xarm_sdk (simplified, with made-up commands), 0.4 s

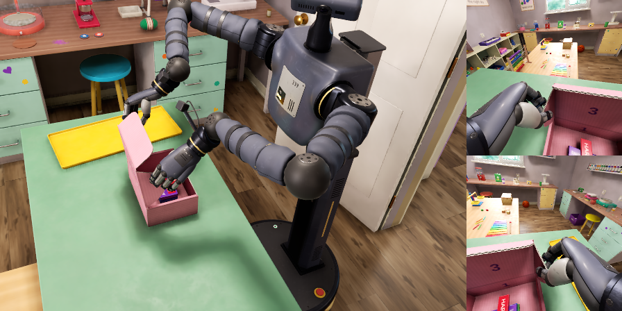R 558 -143 1046, 29 41 -86, 85 -53 3, 4, tips 18 39 124, 20 63 127, 4 54 124, -12 48 119, -27 53 109. L 555 85 1043, 30 -41 -86, -83 -55 -3, 4, tips 19 -40 125, 20 -64 128, 4 -55 124, -11 -47 120, -27 -53 110. Base. Camera 780 918 1853, -36 -67 -64, -91 42 7
right.set_servo_cartesian([558.4, -143.5, 1046.1, 178.0, -30.1, 58.8])
right.set_gripper_position(40)
right.move_thumb(18.4, 38.7, 123.6)
right.move_index(19.8, 62.6, 127.0)
right.move_middle(4.5, 53.9, 123.6)
right.move_ring(-12.0, 47.6, 118.6)
right.move_little(-27.0, 52.5, 109.4)
left.set_servo_cartesian([554.8, 84.9, 1043.5, -178.2, -30.3, -57.6])
left.set_gripper_position(38)
left.move_thumb(19.0, -40.0, 124.5)
left.move_index(19.5, -64.1, 127.9)
left.move_middle(4.2, -54.5, 124.2)
left.move_ring(-11.3, -46.9, 119.6)
left.move_little(-27.2, -52.9, 109.6)
base.move(0.0, 0.0, 0.0)

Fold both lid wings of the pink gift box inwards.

right.set_servo_cartesian([552.2, -130.8, 1044.7, 179.1, -31.5, 70.5])
right.set_gripper_position(582)
right.move_thumb(14.4, 5.0, 123.2)
right.move_index(21.5, 92.2, 122.5)
right.move_middle(4.4, 80.7, 125.1)
right.move_ring(-12.9, 80.4, 121.6)
right.move_little(-27.8, 82.5, 110.2)
left.set_servo_cartesian([549.1, 73.3, 1041.6, -179.6, -31.7, -69.4])
left.set_gripper_position(564)
left.move_thumb(14.7, -5.1, 122.9)
left.move_index(21.7, -90.2, 122.6)
left.move_middle(4.2, -80.4, 125.7)
left.move_ring(-12.6, -82.8, 121.8)
left.move_little(-28.0, -83.3, 109.9)
